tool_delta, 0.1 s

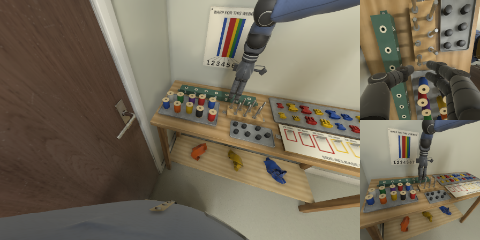R 293 415 543, -1 100 0, -44 0 -90, 27, tips 0 -25 176, 15 24 178, -15 24 178. Base. Camera 541, 0 76 65, 100 0 0

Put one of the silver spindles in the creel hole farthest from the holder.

R501497529499500500477t500511496i500492497m500492497 B500500500
